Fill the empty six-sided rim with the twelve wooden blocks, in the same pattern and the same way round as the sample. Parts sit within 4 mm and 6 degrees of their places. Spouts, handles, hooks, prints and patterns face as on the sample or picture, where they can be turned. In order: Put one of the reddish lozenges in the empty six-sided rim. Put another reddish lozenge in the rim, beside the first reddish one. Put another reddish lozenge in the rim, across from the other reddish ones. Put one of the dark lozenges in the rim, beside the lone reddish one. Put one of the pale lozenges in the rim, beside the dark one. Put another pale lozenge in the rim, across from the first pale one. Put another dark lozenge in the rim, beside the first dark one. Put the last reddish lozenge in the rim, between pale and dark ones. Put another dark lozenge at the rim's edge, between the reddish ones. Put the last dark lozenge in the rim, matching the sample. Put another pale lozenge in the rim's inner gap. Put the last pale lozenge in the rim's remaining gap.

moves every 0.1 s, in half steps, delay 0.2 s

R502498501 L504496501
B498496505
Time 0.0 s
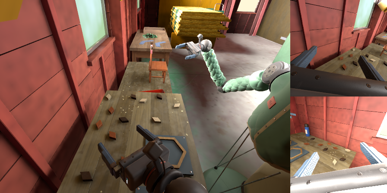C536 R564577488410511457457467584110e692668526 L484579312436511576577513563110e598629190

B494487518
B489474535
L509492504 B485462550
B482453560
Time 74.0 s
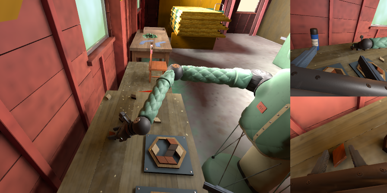C536 R456658377423559525531500595040e558607475 L535603279413511549550513586110e685654204

hold
hold
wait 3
R506474501
R516452498500498500500
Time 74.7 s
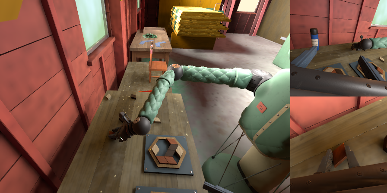C536 R456658377423559525531500595034e558607475 L535603279414511549550513586110e685654204

R545438488500494500500
R574446479500492500500e503474510
R595456473500490500500e503478510
R603472470500488500500e503486510
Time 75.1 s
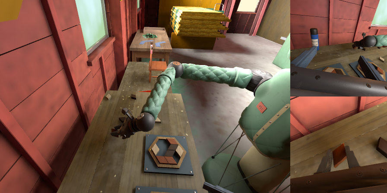C536 R465648374422559522527500596034e558601478 L536603279414511549550512586110e685654204

R610484469500488498500e502492504
R608488468500490498500e500492498
R612494467500488500500
R612498467500488500500
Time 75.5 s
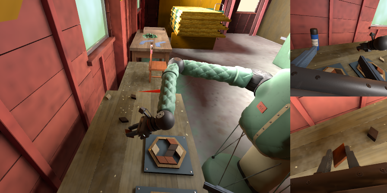C536 R487644367421559515519500598034e559597482 L536603279414511549550513586110e685654204

R612504469500488498500
R610508467500490498500e496504483
R597512471500490500500
R585514474500492500500
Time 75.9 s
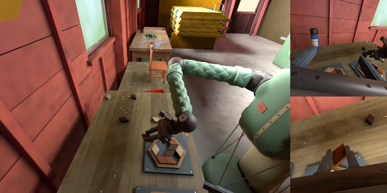C536 R510644360420559508510500599034e559597481 L536603279414511549550513586110e684654204

R556518485500494500500
R531520493500496500500
R512514497
hold
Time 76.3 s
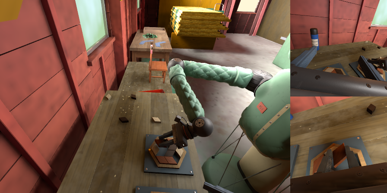C536 R522648357419559505506500600034e559599479 L536604279414511549550512586110e684654204

hold
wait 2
R502500504
R502504504
R502506502
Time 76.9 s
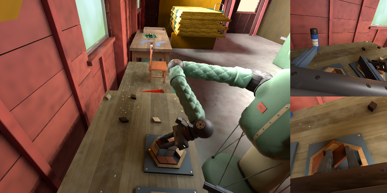C536 R523649356419559504505500600034e559600479 L536603279414511549550512586110e684654204

R502508500
R502508502
R502510502
R502508502
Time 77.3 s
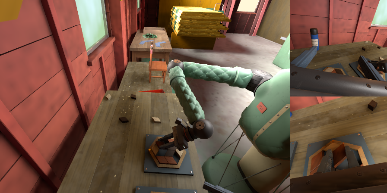C536 R523651356419559504505500600034e558601478 L536603279413511549550513586110e684654204

R502508502
R502508502
R500506500
R500504500
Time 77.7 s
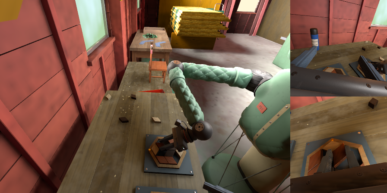C536 R523654356419559504505500600034e558603478 L536603279414511549550513586110e684654204

hold
hold
R502496502500500500510
R502498502500500500507
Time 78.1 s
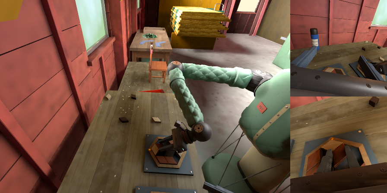C536 R523655356419559504505500600034e558604478 L536603279414511549550513586110e684654204

hold
hold
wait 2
R504478502e499490492
R501464506500500500512e500482498
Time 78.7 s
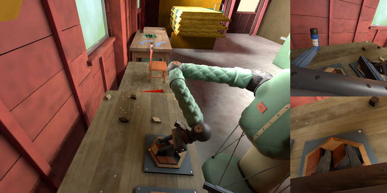C536 R523655356419559504505500600041e558604478 L536603279413511549550513586110e684654204

R493460527500502500500e504480517
R483474555500504498500e510494539
R472478582498508498500e517492568
R466488597498508500500e522498579
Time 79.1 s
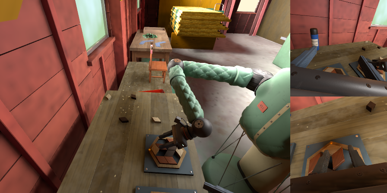C536 R521649362420559506507500600053e560599484 L536603279414511549550513586110e685654204

R464490603500508500500e524502579
R466492603500510500500e526500579
R466496603500510500500
R463498605500508498500
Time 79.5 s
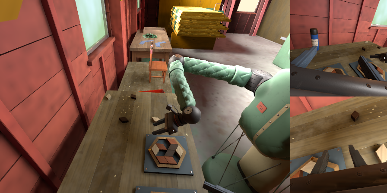C536 R513647382420560510513500599053e565598501 L536603279413511549550513586110e685654204

R463498605500508498500e533506570
R465498605500510500500e535502570
R466498603500510500500e536504566
R463498605500510500500e536510562
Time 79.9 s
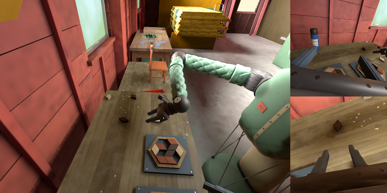C536 R505647404422560515519500598053e573598518 L536603279414511549550513586110e685654204

R464498603500508500500e536510558
R464500603500508500500e537508554
R466500601500510500500e535508550
R465502605500510498500e536506546
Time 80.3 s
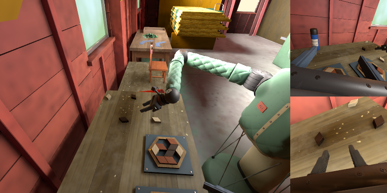C536 R497648426423561520526500597053e582599533 L536603279414511549550513586110e685654204

R463502605500508498500e536506544
R464506605500508500500e536514544
R466506601498510500500e531512535
R468508599500510500500e527510529
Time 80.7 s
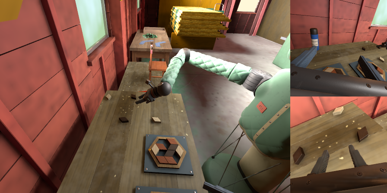C536 R489649448425561525532500595053e591600544 L536603279414511549550512586110e685654204

R469514593500508500500e525512527
R474512578500506500500
R485516553500504500500
R493520527500504500500
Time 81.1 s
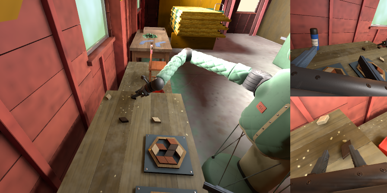C536 R482652467427562530538500593053e598602551 L535603279413511549550513586110e685654204

R497512510
R500502502
hold
hold
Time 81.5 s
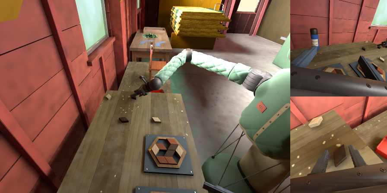C536 R481655470428562531539500592053e599604551 L535604279414511549550512586110e685654204

R500508504
R498518504500498500477
R500514502
hold
hold
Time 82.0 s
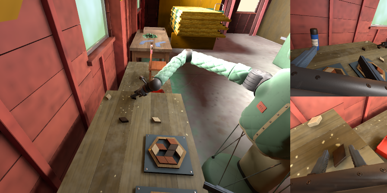C536 R480657471428562531539500592038e599605551 L535603279414511549550513586110e685654204

hold
hold
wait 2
R504478496
R507456487500496502500e495482493
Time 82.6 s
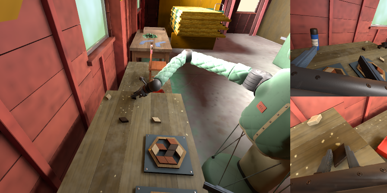C536 R480658470428562530538500592034e599605551 L536603279413511549550513586110e685654204

R518446458500484502500e496478496
R531452431500472500500e496484496
R539464411498464500500e493486491
R542474404498462500500
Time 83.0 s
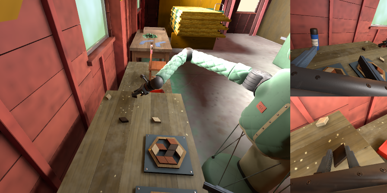C536 R484649462424561523528500596034e599601552 L536603279413511549550513586110e685654204

R542482402500462500500
R542488400500462500500e482498482
R542490400500462500500e480494480
R542490400500462500500e476496476
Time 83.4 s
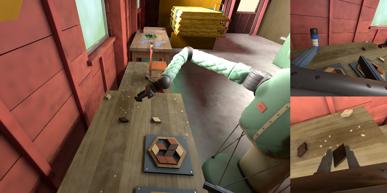C536 R492645441421561501501500600034e597599550 L535604279413511549550513586110e685654204

R544492400498462500500e476498476
R544494398498462500500e473500471
R544496400500462500500e471500469
R544498398500462500500e469496467
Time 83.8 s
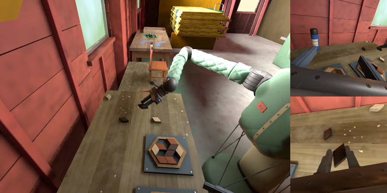C536 R501643419424561480474500597034e593598546 L536603279413511549550512586110e685654204

R544498400498462500500e468500463
R544498402498462500500e466502458
R544498400500460500500e464500456
R544502400500462500500e463496452
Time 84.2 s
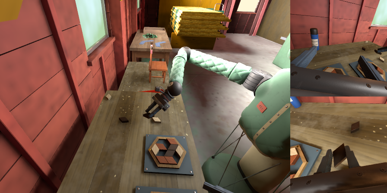C536 R510644397432561460449500586034e587597539 L535603279413511549550513586110e685654204

R544504404498464500500e463494448
R543506406498464500500e463494446
R539506413500466500500e465494448
R536510423500470500500e467498448
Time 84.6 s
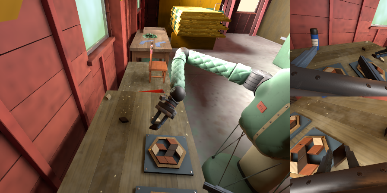C536 R519645376446561443428500569034e580595529 L535604279413511549550512586110e685654204

R525514450500478500500
R515516473498484500500
R507510493
R504502500500498500500
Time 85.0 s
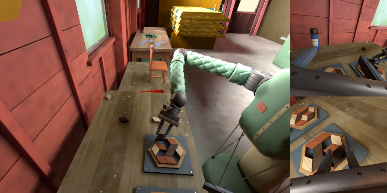C536 R524648364457561434417500555034e576595522 L535604279414511549550512586110e684654204

hold
hold
R502498500
R502500500
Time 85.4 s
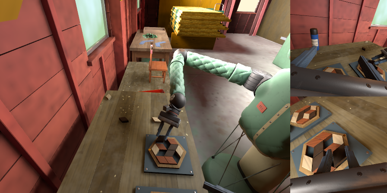C536 R524649364457562434416500554034e575595522 L536603279413511549550513586110e685654204

R502502498
R502504498
R502508500
R504510502
